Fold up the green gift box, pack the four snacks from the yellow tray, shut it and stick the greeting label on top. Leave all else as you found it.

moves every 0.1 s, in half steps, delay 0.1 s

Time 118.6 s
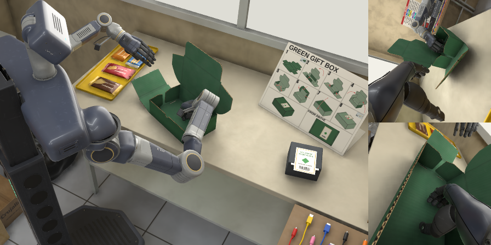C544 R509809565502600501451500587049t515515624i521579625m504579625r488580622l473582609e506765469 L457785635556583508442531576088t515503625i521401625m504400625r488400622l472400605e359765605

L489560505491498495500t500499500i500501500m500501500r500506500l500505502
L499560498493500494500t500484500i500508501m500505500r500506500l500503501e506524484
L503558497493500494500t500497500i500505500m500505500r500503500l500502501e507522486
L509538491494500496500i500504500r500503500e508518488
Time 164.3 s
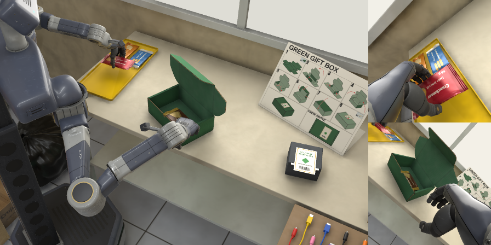C544 R502772506506598520531479593046t515516624i521578625m504578625r487578621l472580609e435746425 L428790652500600500459500409067t515496625i521414626m504413625r487413621l473417610e341737652

L538424458500510500500e550462508
L550448437500514500500e570476503
L555472422500516500500e581484498
L556488415500514500500e587492493
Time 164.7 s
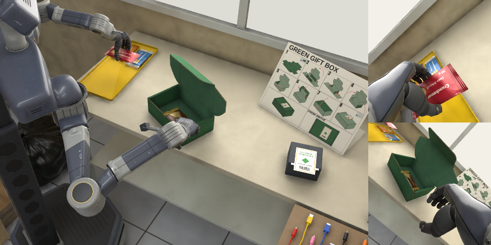C544 R502772506506598520531479593046t515516624i521578625m504578625r487578621l472580609e435746425 L438778639500600500451500413067t515496625i521414626m504413625r487413621l473417609e355731653

L553496414500514500500e590500485
L556500415500514500500e588498481
L558502416500514500500e589500474
L562502419500514500500e587502469
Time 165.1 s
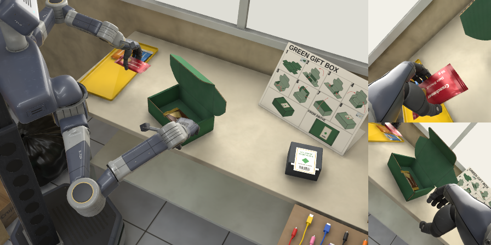C544 R502772506506598520531479593046t515516624i521578625m504578625r487578621l472580609e435746425 L451778621500600500442500419067t515496625i521414626m504413625r487413621l473417609e375730649

L564502420499514498500e585500461
L565504422499514498500e581500456
L566504423499514498500e577500452
L567504425500514500500e572506447
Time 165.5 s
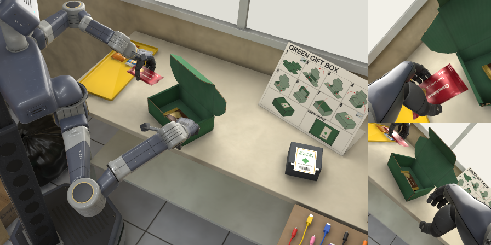C544 R502772506506598520531479593046t515516624i521578625m504578625r487578621l472580609e435746425 L466779604500600500434500425067t515496625i521414626m504413625r487413621l473417609e393730640

L567502425500512500500e570502441
L567504425499512498500e563500440
L567504425499514498500e559502436
L568504427499514498500e556502430
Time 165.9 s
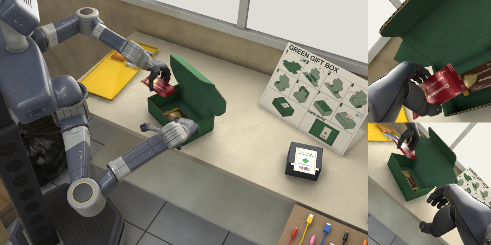C544 R502772506506598520531479593046t515516624i521578625m504578625r487578621l472580609e434746425 L482780587499600500427499432067t515496625i521414626m504413625r487413621l473417609e407730626

L568506427499512498500e554498425
L566508428501512497500
L561516432501512497500
L543544454499508498500
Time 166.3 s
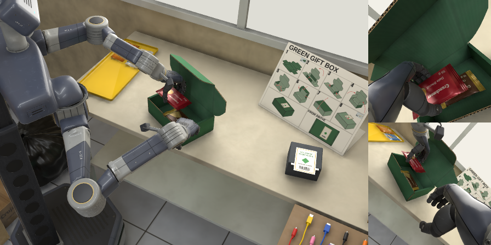C544 R502772506506598520531479593046t515516624i521578625m504578625r487578621l472580609e435746425 L497783572499600500421500439067t515496625i521414626m504413625r487413621l473417609e418731610

R496498502 L522572481499504498500
L508586498e500538485
L502584504e499536487
L497564503e498530490
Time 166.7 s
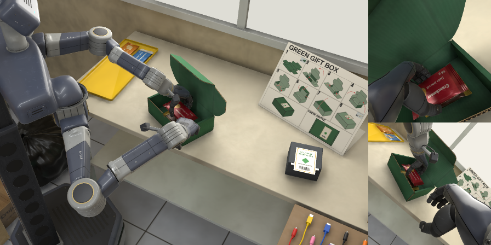C544 R502772506506598520531479593046t515516624i521578625m504578625r487578621l472580609e435746425 L501801569499600500420500441067t515496625i521414626m504413625r487413621l473417609e419739605

L496540502
L498516501
hold
hold
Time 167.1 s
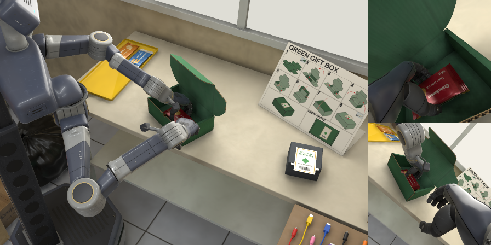C544 R502772506506598520531479593046t515516624i521578625m504578625r487578621l472580609e434746425 L501806569500600500420500441067t515496625i521414626m504413625r487413621l473417609e419742604

hold
hold
hold
L496496502
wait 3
Lt499492500i500504500m500503500r500501500
Lt499500500i500501500m500501500r500501500
Lt500502500i500498500m500498500r500498500l500498500
Lt500502500i500497500m500497500r500497500l500497500
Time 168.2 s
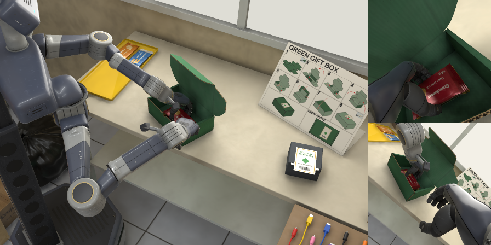C544 R502772506506598520531479593046t515516624i521578625m504578625r487578621l472580609e434746425 L501806570500600500420500441069t515498624i521413626m504413625r487413621l473417609e419742604

Lt500503500i500496500m500496500r500495500l500496500
Li500497500m500497500
Lt501500500i500497500m500496500r500496500l500493498
Lt500499500l500493498
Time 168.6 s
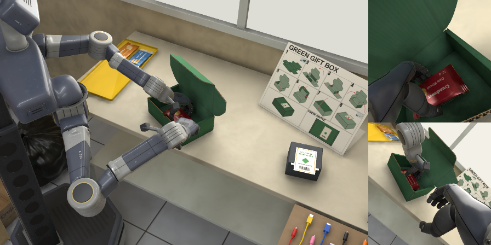C544 R502772506506598520531479593046t515516624i521578625m504578625r487578621l472580609e434746425 L501806570500600500420500441077t515501624i521409626m504409625r487408621l473412609e419742604

L498490501t500499500i500498500l500495498
L498476501l500498499
L496454500
L493430499l500499500
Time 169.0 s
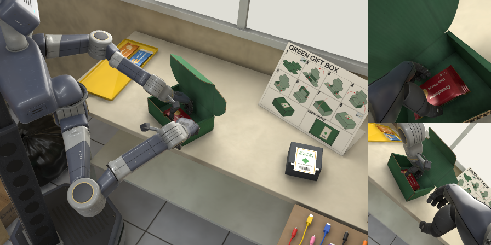C544 R502772506506598520531479593046t515516624i521578625m504578625r487578621l472580609e434746425 L501802570500600500420500441078t515500624i521407626m503407625r487406622l472406607e419740605

L492414502l500499500e503456512
L488412508503502501500e500450515
L474428525505508502500
L454456552508516503500
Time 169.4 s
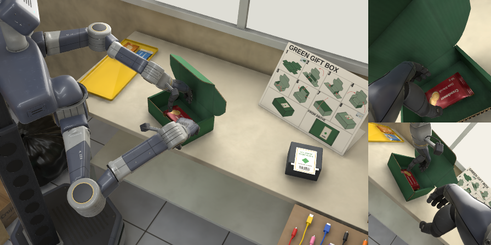C544 R502772506506598520531479593046t515516624i521578625m504578625r487578621l472580609e435746425 L499785571500600501419501442078t515500624i521407626m503407625r487406621l472405607e418731610

L441480573511520504500
L437492579513520505500e447490581
L436494580513520505500e443482577
L437494578513522505500
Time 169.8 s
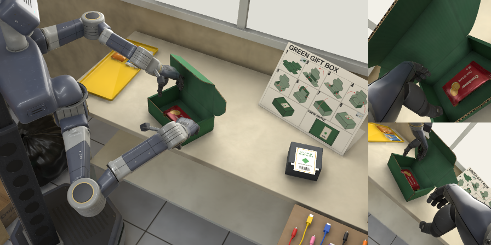C544 R502772506506598520531479593046t515516624i521578625m504578625r487578621l472580609e434746425 L487781586498599510411503454078t515500624i521407626m503407625r487406621l472405607e406728628

L437494578513522505500
L437494578515522504500e429486561
L437494579513522505500e422482556
L437494579513522505500e416484552
